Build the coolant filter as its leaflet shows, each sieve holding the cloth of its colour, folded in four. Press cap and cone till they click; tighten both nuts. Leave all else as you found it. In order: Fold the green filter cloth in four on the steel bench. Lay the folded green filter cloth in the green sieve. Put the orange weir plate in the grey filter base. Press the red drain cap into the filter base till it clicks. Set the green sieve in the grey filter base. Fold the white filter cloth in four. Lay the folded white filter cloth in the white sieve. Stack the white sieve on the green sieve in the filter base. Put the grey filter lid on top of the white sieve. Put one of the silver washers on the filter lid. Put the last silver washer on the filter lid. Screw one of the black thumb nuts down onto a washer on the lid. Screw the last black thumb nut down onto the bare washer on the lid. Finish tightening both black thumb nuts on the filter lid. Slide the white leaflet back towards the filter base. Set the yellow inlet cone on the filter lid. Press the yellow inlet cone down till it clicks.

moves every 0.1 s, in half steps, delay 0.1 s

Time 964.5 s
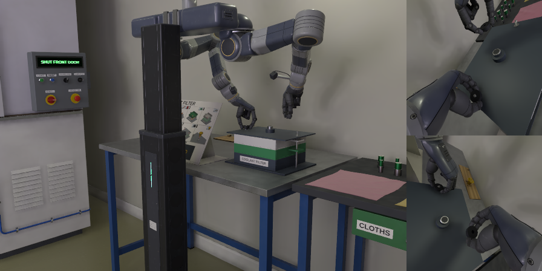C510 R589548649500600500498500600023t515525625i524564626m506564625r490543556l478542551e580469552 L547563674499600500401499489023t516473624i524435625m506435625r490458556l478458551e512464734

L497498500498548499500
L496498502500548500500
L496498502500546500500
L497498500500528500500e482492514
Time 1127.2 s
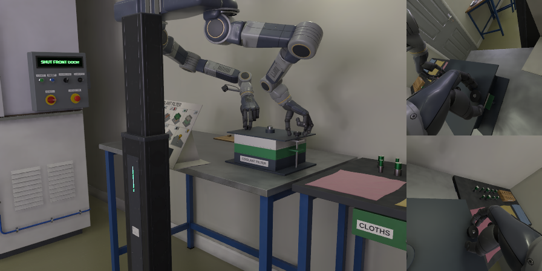C510 R593563625500600500600500499045t514516624i524577625m506576625r490541565l478540558e579477556 L547563675500600500491500600045t515483625i524423625m506423626r490460566l478461560e481489730

R497450500r500499501l500499501e502468497 L497452500
R497440500e502460497 L496442499
R497444500501498498500e501460493 L494442501500498500500
R500464497501488496500e495466483 L490452510502486501500
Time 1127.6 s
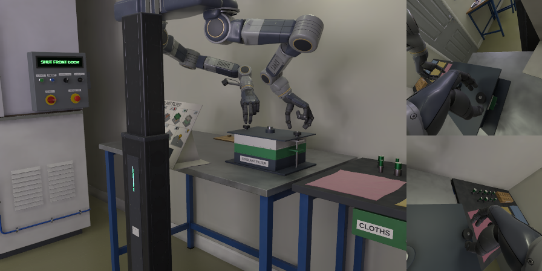C510 R593554625500600500600500498045t514516624i524577625m506576625r490540566l478539559e579472555 L547555674500600500491500600045t515483625i524423625m506423626r490460566l478461560e481485732

R502484494502476494500 L485462516505474504500
R503494492502470494500 L482466519506470502500
R502496494502468491500 L480468520506468502500
R501496493502470491500 L480468520505468504500e470460519
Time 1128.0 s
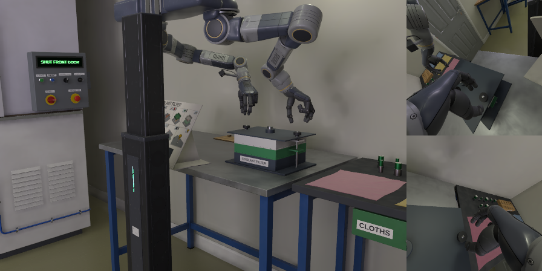C510 R594550624503600502599497514045t514516624i524577625m506576625r490540566l478539560e576465549 L545546678498600503475497597045t515483625i524423625m506423626r490460566l478461560e475478737

R502496491503470492500 L482468519505468504500e471452518
R505494494503468492500 L482468519506468502500
R505494494503470492500 L481468521506468502500
R503496492503470492500 L481468521505468504500
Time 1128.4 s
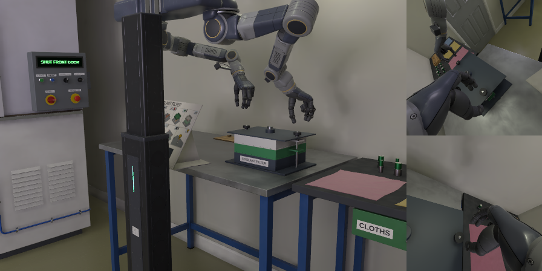C510 R596549623509600505592490537045t514516624i524577625m506576625r490540566l478539560e571460543 L541539682495600506452492588045t515483625i524423625m506423626r490460566l478461560e469468741

R503496492503470492500e476482476 L482468519505468504500
R503494492503470492500e478482483 L482468519506468502500
R503496492503472492500 L482470519506470502500
R502498494501482496500 L489482511503482502500
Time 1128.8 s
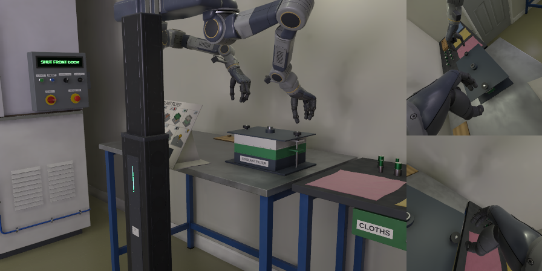C510 R597548621513599510579484559045t514516624i524577625m506576625r490540566l478539560e564456536 L537531687491599509430487571045t515483625i524423625m506423626r490460566l478461560e461456743

L495494503502494501500
R497498500
hold
R497498500503498500500 L496498502500498500500
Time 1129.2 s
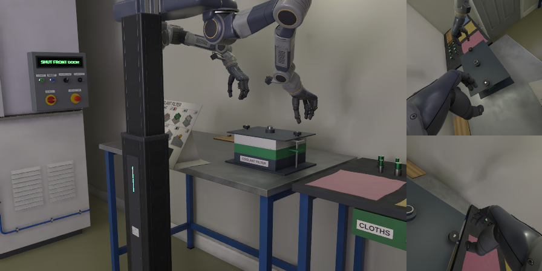C510 R598548621514598511576483563045t514516624i524577625m506576625r490540566l478539560e563455536 L536529688489599509427486567045t515483625i524423625m506423626r490460566l478461560e461454742

R496498499504490498500 L484496508500486503500e490482500
R496500499505482497500 L472496516501474506500e481468498
R496500499505478497500 L467496523501468508500e476466499
R496500499507478498500 L466496524501466508500e474468497
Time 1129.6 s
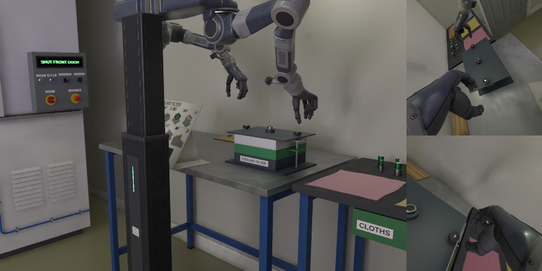C510 R598548621514598515569480569045t514516624i524577625m506576625r490540566l478539560e560457532 L533529691485599508419483556045t515483625i524423625m506423626r490460566l478461560e457449742

R497500500507478498500 L469498524501466508500
R496500502507476498500 L467498523500466510500e474486500
R497500500505476497500 L469496524501466508500e469500504
R497502500505478497500 L467496523501468508500e468508505
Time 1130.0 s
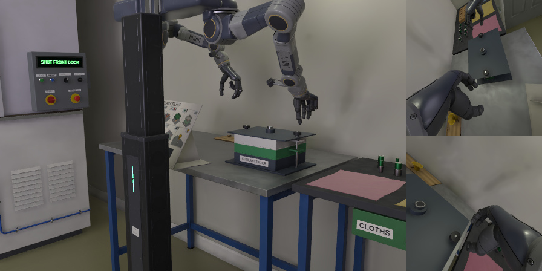C510 R597548622513597521557475578045t514516624i524577625m506576625r490540566l478539560e556460530 L527528695477597504410478536045t515483625i524423625m506423626r490460566l478461560e453445742

R497500500508478496500 L467498523501468508500e468512505
R496500499508478496500 L467498523501466508500e468516505
R496502499507478498500 L467496523501466508500e469518504
R497500500507476498500 L467496523500468510500e472520503
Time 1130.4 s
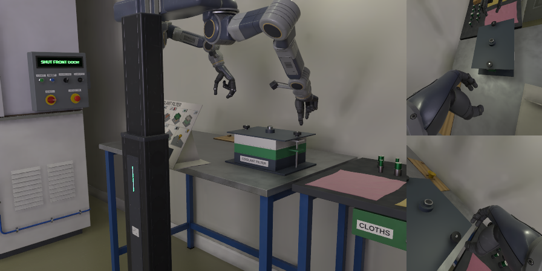C510 R597549622511595528542470586045t514516624i524577625m506576625r490540566l478539560e552465527 L520528700471596498405472512045t515483625i524423625m506423626r490460566l478461560e445447743

R497500500507476498500 L467498523500468510500e469518504
R499500502505478497500 L469498524503468510500e473506502
R499502502505478497500 L466496524503468510500e476508499
R497502500507476498500 L466496524501466508500e473516499
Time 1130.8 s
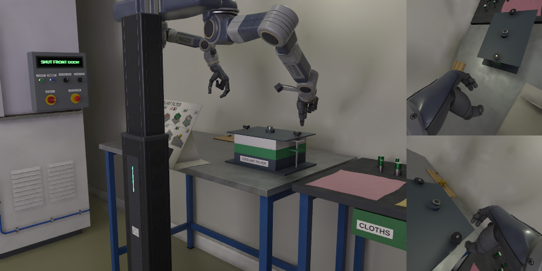C510 R597549622508594534526465590045t514516624i524577625m506576625r490540566l478539560e551470527 L513527705466594490407465488045t515483625i524423625m506423626r490460566l478461560e438450744

R497500500507476498500 L467498523501466508500e476508499
R497500500505478497500 L467498523501468508500e481496495
R497500500505478497500 L466498524500468510500e478502496
R497500500507478498500 L468496521501470508500e476518499
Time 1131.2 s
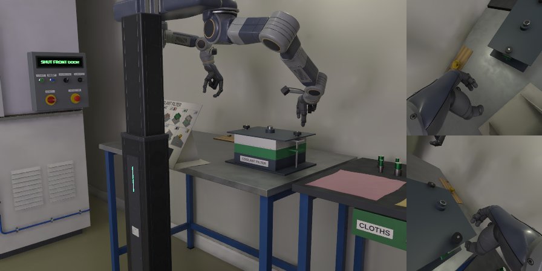C510 R597549623503592540506460591045t514516624i524577625m506576625r490540566l478539560e553475529 L505527711464591481417459462045t515483625i524423625m506423626r490460566l478461560e430452743

L480498512501482506500e487516500
L492498504500494503500e500504500
R497500500 Le504502501
hold
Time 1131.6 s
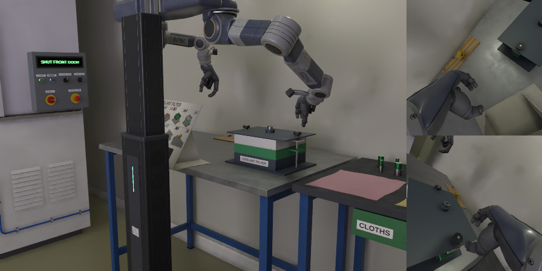C510 R596550623500591542499458591045t514516624i524577625m506576625r490540566l478539560e554476529 L502526713463590477424456452045t515483625i524423625m506423626r490460566l478461560e428454743

hold
hold
hold
B496500500
R498498499500498500500 B484500500
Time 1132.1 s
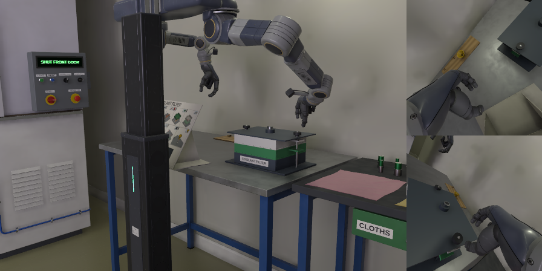C510 R596550623500591542499458591045t514516624i524577625m506576625r490540566l478539560e554476529 L502526713463590477424456453045t515483625i524423625m506423626r490460566l478461560e428454742

B468499500
R489494491501500498500 B455499500
B449499500
L489496491 B449500500
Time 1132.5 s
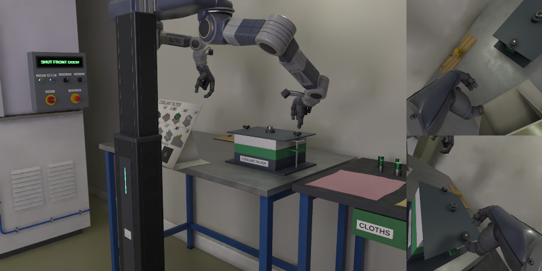C510 R588550615499591542499458591045t514516624i524577625m506576625r490540566l478539560e545476521 L494527706462590476424455453045t515483625i524423625m506423626r490460566l478461560e419454734

B455500500
B468499500
B485499500
hold
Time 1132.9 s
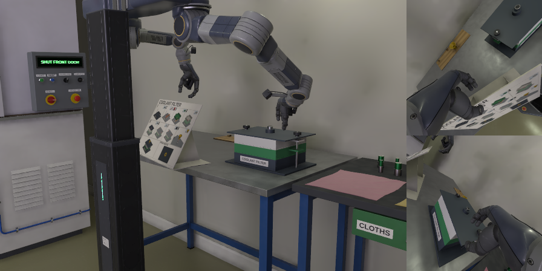C510 R571549600500590543499457590045t514516624i524577625m506576625r490540566l478539560e531476508 L477525690463590477423457452045t515483625i524423625m506423626r490460566l478461560e406454721

hold
hold
hold
hold
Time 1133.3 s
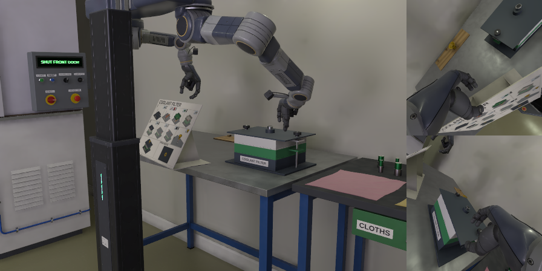C510 R574550602499591542499458591045t514516624i524577625m506576625r490540566l478539560e531476508 L480527692462590477424456453045t515483625i524423625m506423626r490460566l478461560e405454721

hold
hold
hold
hold
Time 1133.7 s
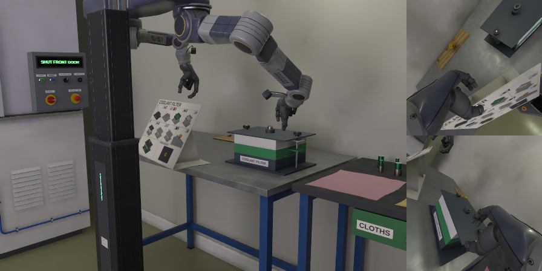C510 R572549600500591542499458591045t514516624i524577625m506576625r490540566l478539560e531476507 L478526691463590477424456453045t515483625i524423625m506423626r490460566l478461560e405454721

L488526493
L474552482
L469562478
L472558483e494526501
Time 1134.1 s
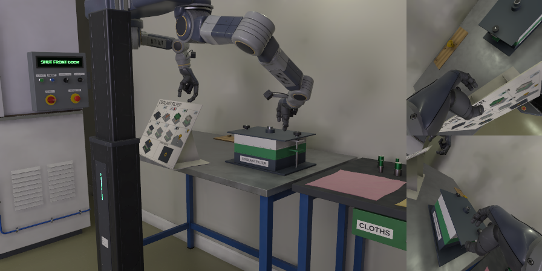C510 R573550601500591542499458591045t514516624i524577625m506576625r490540566l478539560e531476507 L476532690462590477424456453045t515483625i524423625m506423626r490460566l478461560e404457721

L485536490e496512502
Le499504502
hold
hold
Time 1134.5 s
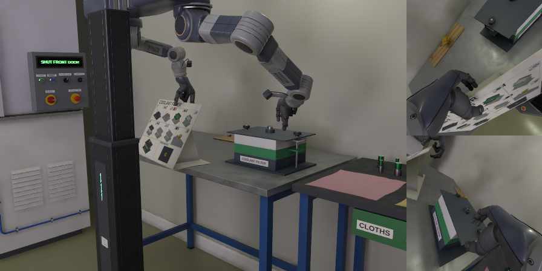C510 R573550601500591542499458591045t514516624i524577625m506576625r490540566l478539560e531476508 L473540687463590477424456453045t515483625i524423625m506423626r490460566l478461560e403461721

L496498499
hold
hold
L496500499
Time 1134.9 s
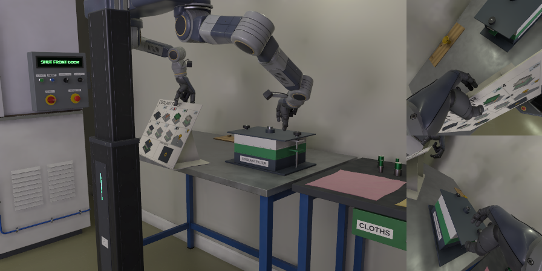C510 R573550601500591542499458591045t514516624i524577625m506576625r490540566l478539560e531476507 L473540687463590477424456453045t515483625i524423625m506423626r490460566l478461560e403461721

hold
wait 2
Lt500494500i500504501m500505500
hold
Li500505500m500506500
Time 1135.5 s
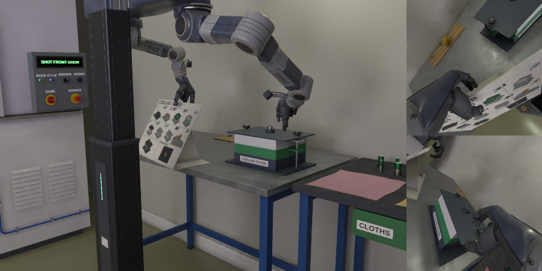C510 R573550601500591542499458591045t514516624i524577625m506576625r490540566l478539560e531476508 L473540687463590477424456453040t515480625i524425626m506425626r490460566l478461560e403461721

Lt500495500i500506500m500506500
Lt500495500i500506500m500506500
Lt500495500i500505500m500506500
Lt500495500i500506500m500506500
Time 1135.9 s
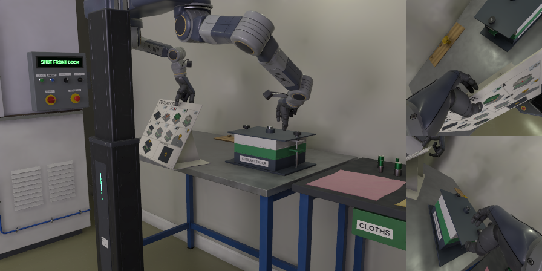C510 R573550601500591542499458591045t514516624i524577625m506576625r490540566l478539560e531476508 L473540687463590477424456453029t515475625i524431626m506432626r490460566l478461560e403461721

Lt500495500i500506500m500506500
Lt500495500i500506500m500506500
Lt500494500i500506500m500506500
Lt500494500i500506500m500506500
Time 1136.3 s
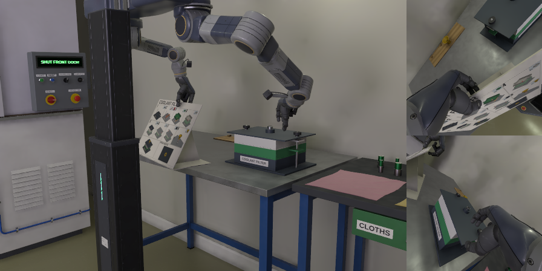C510 R573550601500591542499458591045t514516624i524577625m506576625r490540566l478539560e531476508 L473540687463590477424456453016t515469625i524438626m506439626r490460566l478461560e403461721

Lt500494500i500506500m500506500
Lt500494499i500507499m500506499
Lt500497499i500504499m500501499
Lt501488496i499505498m500504498r500500499l500500499
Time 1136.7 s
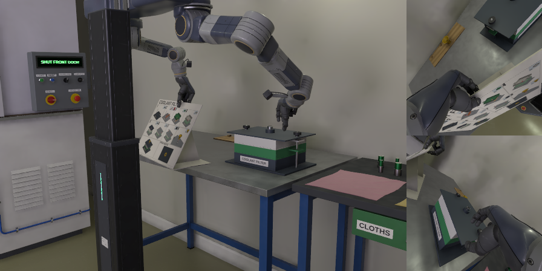C510 R573550601500591542499458591045t514516624i524577625m506576625r490540566l478539560e531476508 L473540687463590477424456453003t515464625i524445626m506446626r490460566l478461560e403461721

Lt502476489i497510495m499510494r500500497l501500497
Lt505464480i496516491m499516490
Lt505463478i496518490m499517489r500500497
Lt505465479m499518489r500500497l501499497
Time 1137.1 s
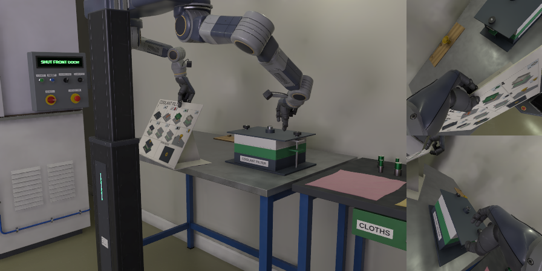C510 R573550601500591542499458591045t514516624i524577625m506576625r490540566l478539560e531476508 L473540687463590477424456453000t515459623i523447625m505447624r490460563l479461557e403461721

Lt506465480i497519491
Lr500500497
L498498499r500499497l500500498
hold
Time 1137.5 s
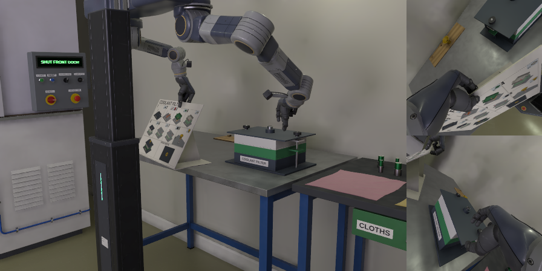C510 R573550601500591542499458591045t514516624i524577625m506576625r490540566l478539560e531476508 L473540687463590477424456453000t515459623i523447625m507448624r490460560l479460555e403461721

Lt505465480r500499497l500500498
L498498499
hold
Lr499499499l500499499
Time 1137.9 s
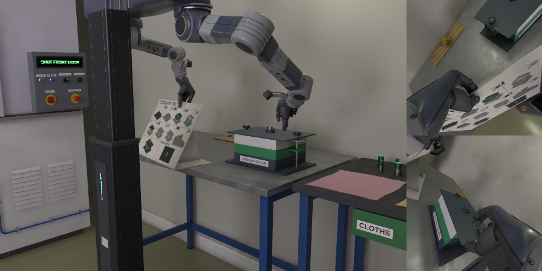C510 R573550601500591542499458591045t514516624i524577625m506576625r490540566l478539560e531476508 L473540687463590477424456453000t516459623i523447625m507448624r490459557l479460552e403461721

L502496501500498500500
L503494502500496500500
L502494504500496500500
L502494504
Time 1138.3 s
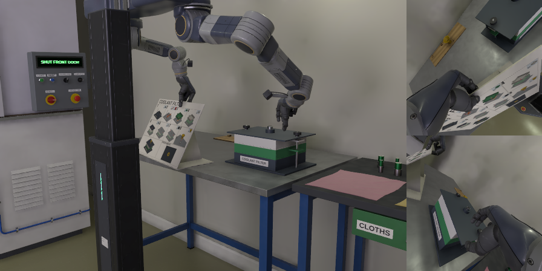C510 R573550601500591542499458591045t514516624i524577625m506576625r490540566l478539560e531476508 L473540688463590476425456451000t516459623i523447625m507448624r490458556l478459551e403461721

L508494509500496500500
L515494514500494500500
L515494517500494500500
L513496515500496500500
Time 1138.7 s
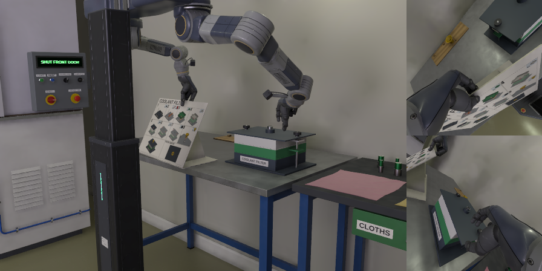C510 R573550601500591542499458591045t514516624i524577625m506576625r490540566l478539560e531476507 L476539690464590475426456449000t516459623i523447625m507448624r490458556l478459551e404461721

L507498508
L502498501
hold
Lt504466481r500499499l500499499
L499498502500498500500
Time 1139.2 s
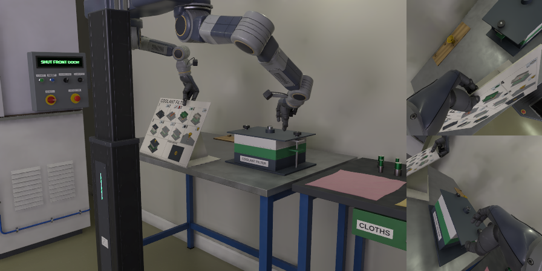C510 R573550601500591542499458591045t514516624i524577625m506576625r490540566l478539560e531476507 L478539692464590474427456448000t516459623i523447625m507448624r490458556l478459551e406461722

L504498508500496500500
L512498514500496500500
L516498518500496500500
L516498518500494500500
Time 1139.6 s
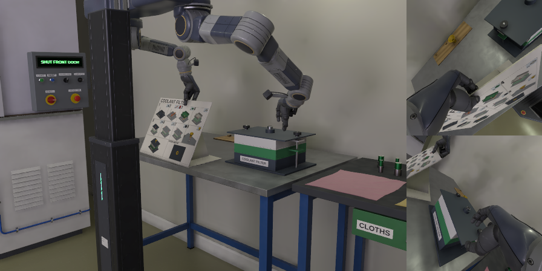C510 R573550601500591542499458591045t514516624i524577625m506576625r490540566l478539560e531476507 L479539693465590473428456446000t516459623i523447625m507448624r490457556l478458551e406462722

L518498516500494500500
L518498516500496500500e519496502
R497498498 L515498517500496500500
L515498517500496500500
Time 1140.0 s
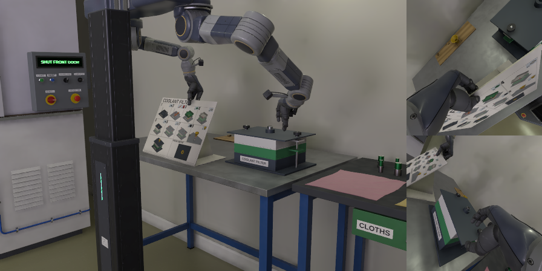C510 R573550601500591542499458591045t514516624i524577625m506576625r490540566l478539560e531476507 L484539697466590472430456443000t516459623i523447625m507448624r490457556l478458551e410462722

L511498511500496500500
L507502508
L505504507
L505504507
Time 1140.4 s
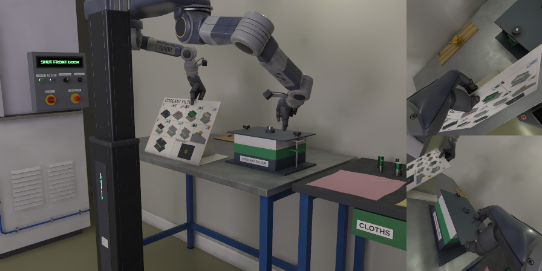C510 R573550601500591542499458591045t514516624i524577625m506576625r490540566l478539560e530476507 L487539700467590471432456442000t516459623i523447625m507448624r490457556l478458551e412462722

L503502505
L503502505
Lm498518488
hold
